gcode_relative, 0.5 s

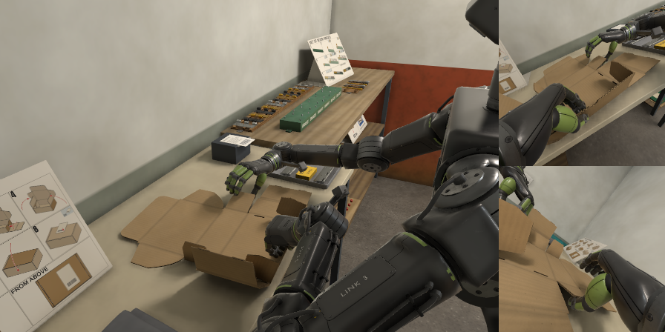R 596 -134 54, 19 69 -70, 18 67 72, 63, tips 15 7 125, 21 85 125, 4 86 125, -13 86 121, -28 88 109. L 381 29 59, 7 -37 -93, -98 14 -13, 0, tips 16 -43 123, 22 -56 125, 5 -54 125, -12 -51 121, -27 -53 109. Base. Camera 113 716 638, 42 -79 -44, -88 -47 -2

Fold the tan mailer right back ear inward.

T1 G91 G1 X0.8 Y3.7 Z6.0 A-1.0 B0.1 C0.0 S62.2
T1 M100 (thumb) 1.0 0.8 -0.1
T2 G91 G1 X13.1 Y-0.1 Z-8.7 A0.1 B15.8 C0.1 S0.0
